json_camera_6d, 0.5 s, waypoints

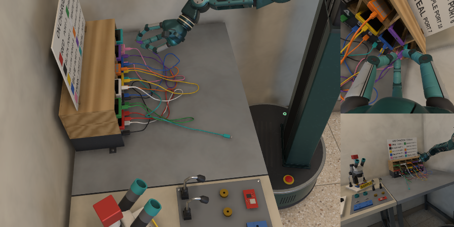R -92 -251 1334, -88 25 40, -14 -95 28, 11, tips 0 -9 152, 20 11 155, -8 5 152. Base. Camera 1058, -6 -62 -78
{"arm": {"position": [-0.092, -0.251, 1.334], "rotation": [-0.451, -0.190, -0.872, -0.144, -0.949, 0.281], "gripper": 0.011, "thumb": [0.000, -0.009, 0.152], "index": [0.020, 0.011, 0.155], "middle": [-0.008, 0.005, 0.152]}, "base": [0.000, 0.000, 0.000]}

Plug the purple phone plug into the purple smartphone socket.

{"arm": {"position": [-0.154, -0.235, 1.333], "rotation": [-0.307, -0.085, -0.948, -0.272, -0.947, 0.173], "gripper": 0.001, "thumb": [0.000, -0.002, 0.148], "index": [0.015, 0.009, 0.154], "middle": [0.000, -0.001, 0.148]}, "base": [0.000, 0.000, 0.000]}
